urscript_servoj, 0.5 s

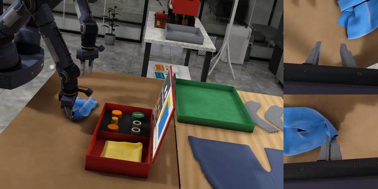R joints 19 43 -9 103 3 33 -28, 429 -308 856, 0 26 -97, -1 -97 -26, 2. L joints -23 49 10 97 -32 47 18, 437 -24 958, 2 -6 -100, -59 -81 3, 40. Torso joints 587. Base. Camera 733 -1647 1573, 0 92 -39, 99 6 13
servoj([0.3236, 0.7455, -0.1640, 1.7905, 0.0571, 0.5726, -0.4823]) # right
rq_move(251) # right
servoj([-0.3991, 0.8498, 0.1727, 1.7007, -0.5561, 0.8148, 0.3219]) # left
rq_move(162) # left
set_torso([0.587])
set_base([0.000, 0.000, 0.0000])

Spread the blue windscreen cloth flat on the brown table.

servoj([0.3252, 0.7457, -0.1629, 1.7899, 0.0580, 0.5738, -0.4834]) # right
rq_move(255) # right
servoj([-0.5067, 1.0080, 0.0744, 1.5748, -0.4776, 0.7921, 0.6435]) # left
